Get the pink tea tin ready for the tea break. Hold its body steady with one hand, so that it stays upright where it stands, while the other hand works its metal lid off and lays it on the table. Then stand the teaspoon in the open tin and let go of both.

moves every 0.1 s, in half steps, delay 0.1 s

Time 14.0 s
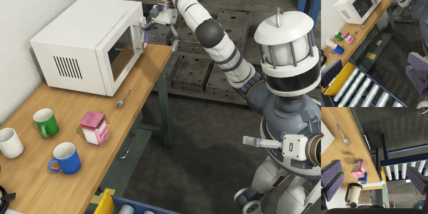C542 R485655513476592468582502443120e527623474 L552654388450553568586543529120e623665316

hold
R500504500 L500504500
R497516499e489518497 L497516499e505508502
R494532497501500497500e480538493 L496528497501500497500e505518502
R488550495503500494500e474554490 L497538499e504530500
R484566493505500493500e471560484 L499544498e507538501
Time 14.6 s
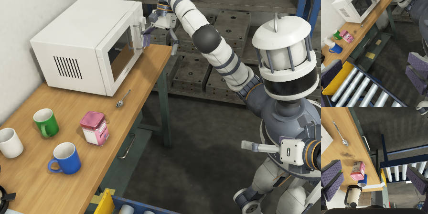C542 R483664512479593469582500443120e523630472 L551662387451554568586542529120e624669316

R483576491504500491500e470562483 L500550500e507542501
R483568491504500491500e476558486 L500546500e504542500
R487558493503500494500e481554490 L500540500e499542498
R490552494503500494500e482552492 L503538501e496544497
R491550496502500495500e484550493 L501538502e495542496
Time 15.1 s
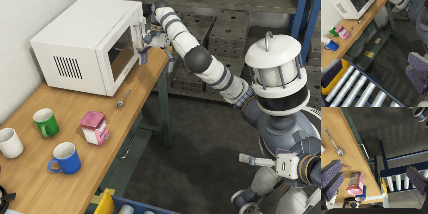C542 R479680510485595472582496443120e516646468 L551673387451554568586542529120e624681315

R491552496502500495500e484548493 L500540500e495542496
R491548496503500496500e487546493 L500538500e495542496
R491550496503500496500e486548492 L500542500e495544496
R491548496503500496500e487546493 L500538500e495542496
R491550496502500495500e487546493 L500538500e495544496
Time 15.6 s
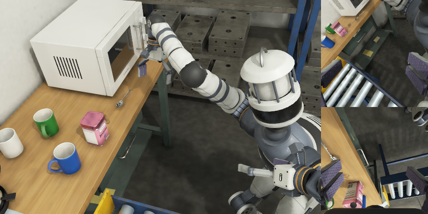C542 R476694509489596474582494443120e512659466 L551684387451554568586542529120e623692314

R493546495502500495500e487546493 L500538500e495542496
R491548496503500496500e484548493 L500540500e495544496
R491550496503500496500e484548493 L501540502e495544496
R491550496502500495500e484548493 L501540502e495544496
R491544496503500496500e488544495 L501534502499500503500e494540497
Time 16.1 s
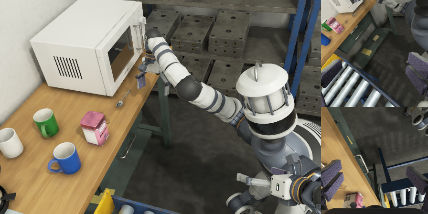C542 R474708508494597476582491443120e508672465 L552695388450554568586542529120e622704313

R494532497e492540498 L502524499e489536497
R496514497502500499500 L503510501
R500504500
hold
hold
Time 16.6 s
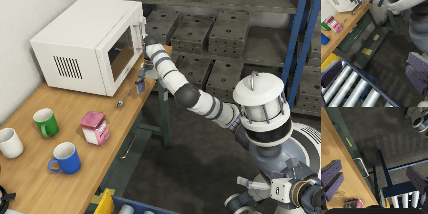C542 R473712507494597478582491443120e507677464 L552697388450553568585543529120e620708313

hold
R493500495503496501488 L486506499503502501486
R483496489509490504500 L466512501507502501500e478510494
R469492481518482508500 L438522504513502499500e459518488
R457488476527474512500 L417530507518502499500e449516490
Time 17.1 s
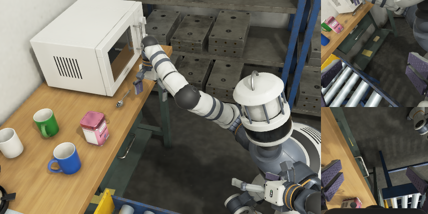C542 R470711505493598484586498449120e508678461 L545700388451550572586541530111e615710312

R449484471531468515500 L406534511520502503500e446512493
R446482468534466516500 L400534517522500502500e437516494
R444480469533464514500 L398530527522498502500e428512499
R443476468533462514500 L400526535522496502500e426502507
R445474467532462512500 L405522544521494500500
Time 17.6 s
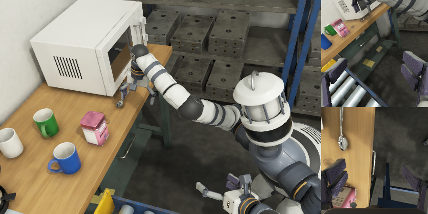C542 R455706497481598511596521483108e509682450 L518709395452535581587535536106e596713311

R446470464529460511500 L405520548520492498500
R445468462527458512500 L407518554520490498500
R445468459526458510500 L409516558520488498500
R445468455526456510500 L410514561520486498500
R444468453525454509500 L410514561520484498500e422486545
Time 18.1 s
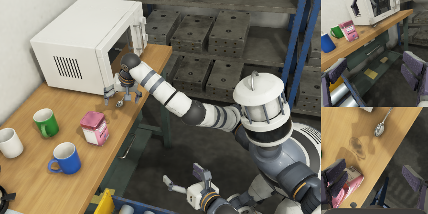C542 R440697485465590525592528527108e511683447 L492713410447522582584524548106e573711319

R446468452524454507500 L411514563520482498500
R447472454524454505500 L411512563520482498500
R451476456524454505500 L411510563517480497500
R453478460524454505500 L411512563517478497500
R457480464523454503500e488504511 L411510563517478497500
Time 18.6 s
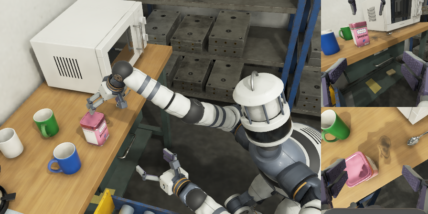C542 R426690473450582527570519569108e509683450 L468717428435510576576512564106e553704337

R460486470522454502500 L413508562517478497500e442484594
R466490476522456502500 L418508562515476498500e446498596
R471492482519460501500 L423508559515478498500e452502600
R481492490513472502500 L443504545512482500500e469502579
R488496495507484501500 L465502528507488501500e483500553
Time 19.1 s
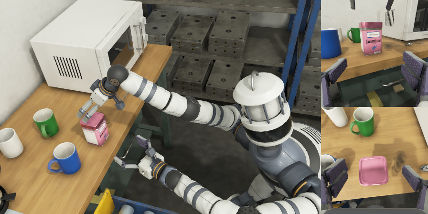C542 R418687467441577522540505592108e506683454 L447719444423501564564501577106e540705361

R495498496503492501500 L483500511
R497500499501496502500
L500498500
L500500500500498500500
hold
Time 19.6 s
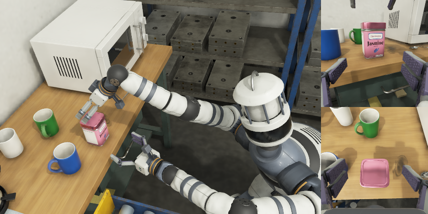C542 R417687466439577521536503593108e506683454 L445719445421500562562500579106e539705364

hold
hold
Le497518490
Le491538484
Le491542484
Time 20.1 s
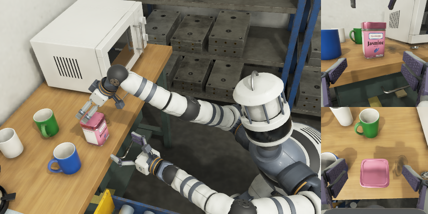C542 R417687466439577521536503593108e506683453 L445719445421500562562500579106e538708363

Le493540488
Le494540490
Le495542491
Le496542493
Le497542495
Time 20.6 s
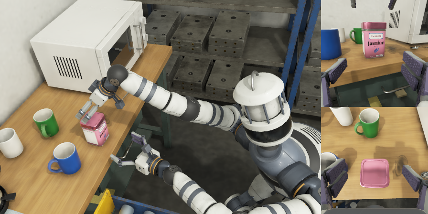C542 R417687466439577521536503593108e506683453 L445719445421501562562499579106e537718360

Le498544497
Le497546502
Le499546503
R500502500 L495502503e497540511
R500508500501500497500 L488504511501500502500e496524518
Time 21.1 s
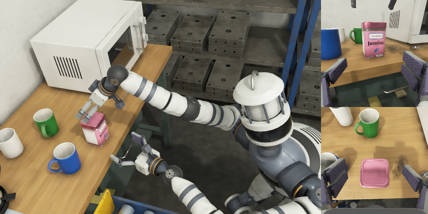C542 R417687466439577521536503593108e507683453 L445719445421501562562499579106e536729361

R498516501500500496500 L477506520502498503500
R496526500501500493500 L465508528503496505500
R496530500501500493500 L460508531504496507500
R497530502500500496500 L462508530503496505500
R498528501501500497500 L470506524502496503500
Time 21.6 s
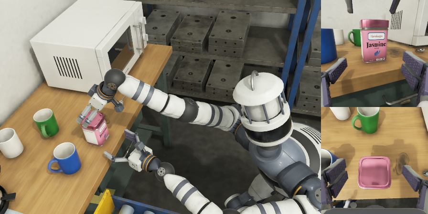C542 R416694466443580521536501593108e505685452 L436721453420496560560500580106e533732375

R499526498 L477502517
R500522500 L483498511
R500516500 L489498509
R500510500 L494498506
hold
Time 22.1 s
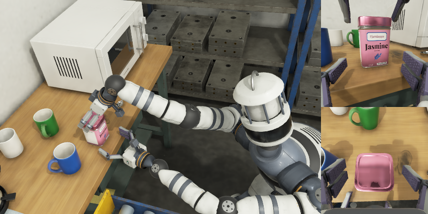C542 R416699466444580521536501593108e506688448 L432721456420495559559500581106e533730383

hold
R500500500499500498460 L500500500
R500500500499500498460
R500500500500500500460
hold
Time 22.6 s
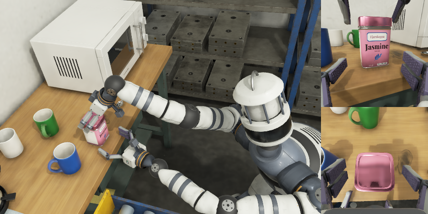C542 R416699466444580521536501593096e506688448 L432721456419495559559500581106e533730383

R500500500500500500470
hold
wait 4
R506498494500504500500
R515496490500508500500
R524494485500516500500
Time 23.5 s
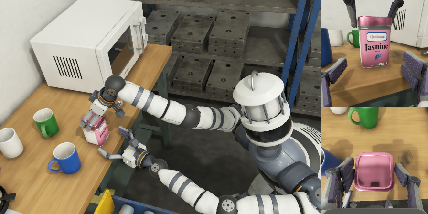C542 R417699465444580522538501593081e507688446 L432721456419495559559500581106e533730383

R529496482500524500500
R530498479502528499500
R528498480502526499500
R522500486500518500500
R517502489500508500500
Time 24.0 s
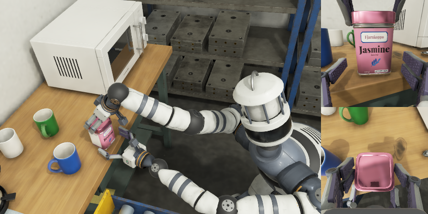C542 R424699460451580534557500582081e510689441 L432721456419495559559500581106e533730383

R510502494
R505500497499502498500
hold
R500500500500500500500 L500500500500500500460
R500500500 L500500500500500500460
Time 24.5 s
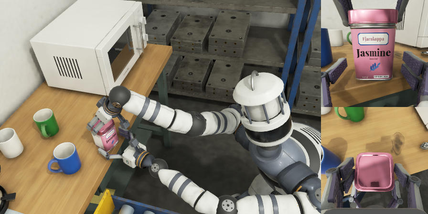C542 R426699459452580535559500581081e510690440 L432721456419495559559500581106e533730383

L500500500500500500460
hold
L500500500500500500462
hold
hold
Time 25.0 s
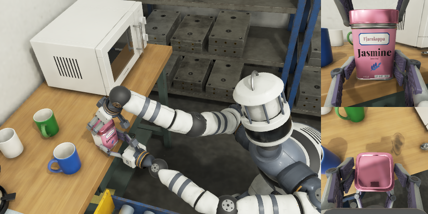C542 R426699459452580535559500581081e510690440 L432721456419495559559500581073e533730383

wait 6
R500496500 L501502502
R500492500 L501504502
R500486500
R502480499 L500506500
R500484500 L500504500
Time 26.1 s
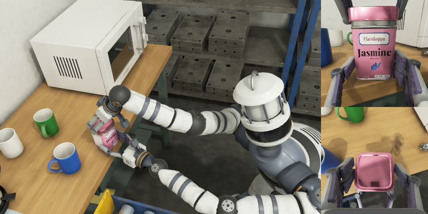C542 R426697459452580535559500581081e510688442 L432721456419495559559500581073e533731383

R498482501
R497480499 L500502500
R498480501 L500500500
R500488500
R500496500
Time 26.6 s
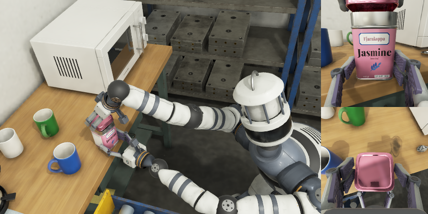C542 R426692459452580535559500581081e508686448 L432721456419495559559500581073e533731383

hold
hold
R496494514499496498500
R494486526496492497500
R493484536495488496500
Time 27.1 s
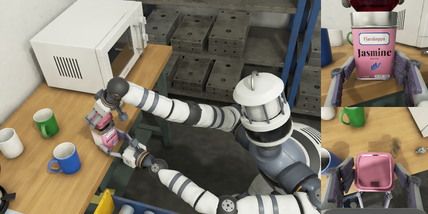C542 R425690463452582532556500583081e507684451 L432721456419495559559500581073e533730383

R492482539495488496500
R490482540495488496500
R491482542496486497500e478490592
R494490547496484497500e494490538
R496496550496484497500e510490492
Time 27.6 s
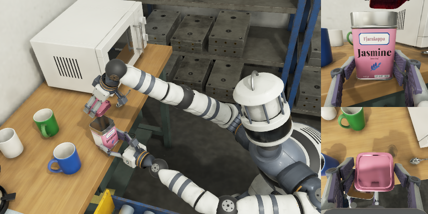C542 R423687474451584523545501589081e503681468 L432721456419495559559500581073e533731383

R497498552499486498500
R496506555500486500500
R495526553500484500500
R497548548503482501500e510508449
R497568543505480504500e502524437
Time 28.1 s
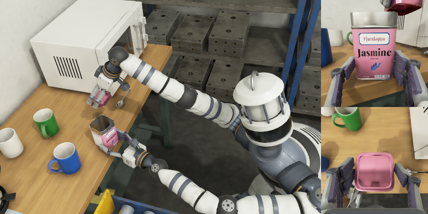C542 R422692488449585514530503595081e505680462 L432721456419495559559500581073e533730383

R498584533504482507500e493544433
R500596525504482507500e490554437
R502598515506482506500e494546448
R503590510505484504500
R505570504502490503500
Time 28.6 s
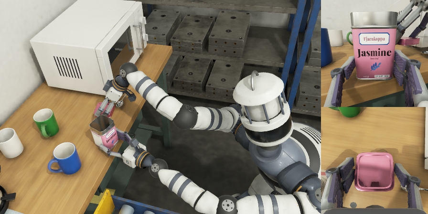C542 R422717494441580507512501599081e504691448 L432721456419495559559500581073e533730383

R503546501501496502500
R502528499502498499500
R500516500
hold
hold
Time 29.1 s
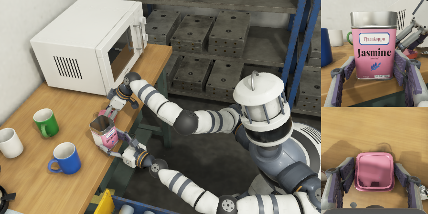C542 R422723494440580505510501599081e504692446 L432721456419495559559500581073e533730383

R500500500500500500500
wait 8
R500500500500500500519
hold
hold
hold
hold
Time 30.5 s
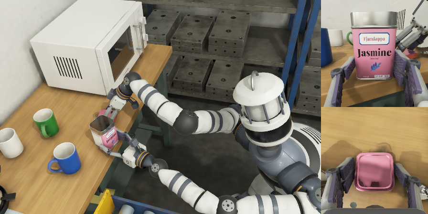C542 R422723494440580505510501599091e504692445 L432721456419495559559500581073e533730383

hold
hold
hold
R500494500
R500482500501500497500
R498456501500506500500
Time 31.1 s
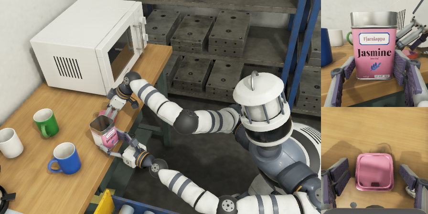C542 R422721494440580505510501600100e505691446 L432721456419495559559500581073e533730383

R497424504497514504500e503480517
R496400497494522506500e497488520
R491396484493530508500e496488518
R489410460496532505500e504490511
R493426430499532503500e507492501
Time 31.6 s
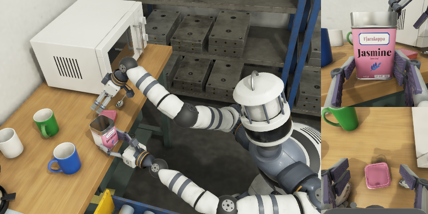C542 R421695489440578518535505594100e505687451 L432721456419495559559500581073e533730383

R502450409500528500500e510496490
R511470396500524500500e509500479
R520488395500524496500
R523506401500524491500
R518524426499518489500
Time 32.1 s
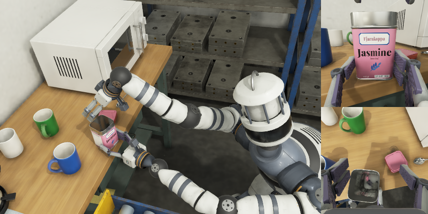C542 R425691462450580533557502582100e506687448 L432721456419495559559500581073e533730383

R509546463500508491500
R503554489499502494500
R501546497
R500530500
hold
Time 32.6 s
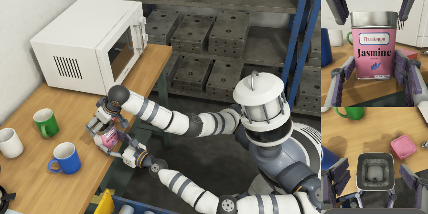C542 R426701459453582533559501581100e508693440 L432721456419495559559500581073e533730383

hold
hold
R500500500500500500460
R500500500500500500460
R500500500500500500460
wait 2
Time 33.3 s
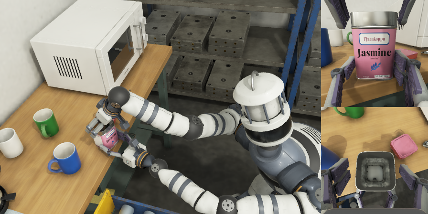C542 R426701459454582533559500581083e508693440 L432721456419495559559500581073e533730383

R500500500500500500474
hold
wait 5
L501500502500500500527
hold
hold
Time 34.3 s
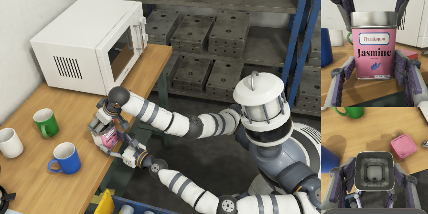C542 R426701459454582533559500581073e508693440 L432721456419495558559500581073e533731383

hold
hold
hold
hold
hold
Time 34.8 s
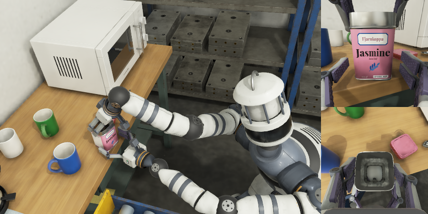C542 R426701459454582533559500581073e508693440 L432721456419495559559500581100e533731383

R495500503500498500500 L504498495499500498500
R489498509500494500500 L511496487498500497500
R481496515500488500500 L517488470496496493500
R475496516500480500500 L524476452492494490500
R473496517500474500500e488496523 L526466440490492487500
R474498519500474500500e488496523 L520460434492492486500
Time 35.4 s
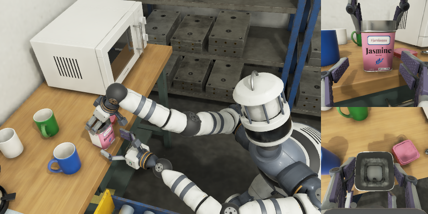C542 R421701462450582528549500587073e505692445 L436717448417502556556500583100e534724369

R477500517500478500500e490500519 L513464445493494488500
R480502513499486503500e492500514 L508474461495496491500
R487502510 L504486479
R496502505500498500500 L501496493
L499498498
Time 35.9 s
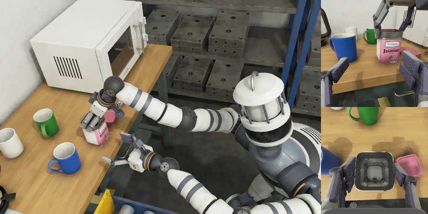C542 R416701466447582520536500593073e503691449 L439710437415510552552499585100e537713362

hold
hold
R500502500500500500526
hold
hold
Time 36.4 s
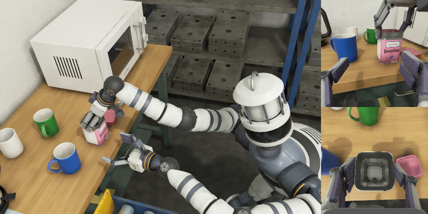C542 R416701466446582520536500593073e503691449 L439710437415510552552499585100e537713362

hold
hold
hold
R500492500
R500478500
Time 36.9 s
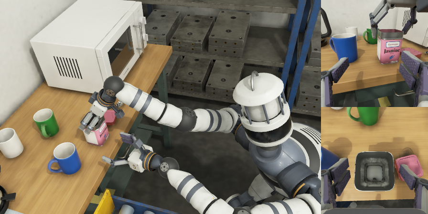C542 R416701466446582520536500593099e503691449 L439710437415510552552499585100e537713362

R502462508497508502500
R506448519491520505500
R512450534487532505500
R518470554482544505500
R520490569480550502460
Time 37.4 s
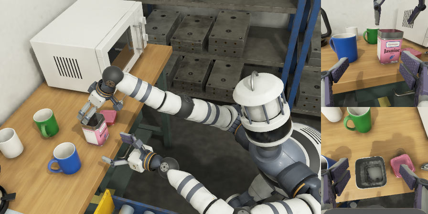C542 R418690472448582525553508585099e501684464 L439710437415510552552499585100e537713362

R522504577480552497460e492492568
R526516588479552496460e492498555
R530522591481552495460e493504545
R534528593480552493460e492506532
R538532593479550491463
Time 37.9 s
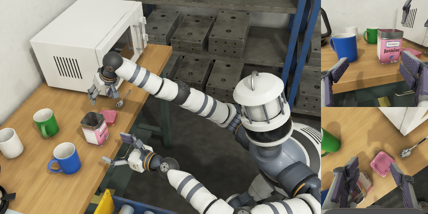C542 R425693494464588531586519547059e499684478 L439710437415510552552499585100e537713362

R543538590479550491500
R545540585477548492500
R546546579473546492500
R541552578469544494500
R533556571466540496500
